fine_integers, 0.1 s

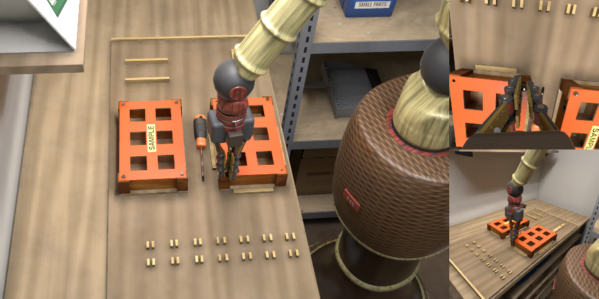R 479 -147 88, 0 0 -100, 97 -25 0, 8. Base. Camera 978 623 1208, -35 -55 -75, -87 48 5
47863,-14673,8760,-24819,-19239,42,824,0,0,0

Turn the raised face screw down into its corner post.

48212,-14818,8802,-28887,-12277,53,611,19,0,1
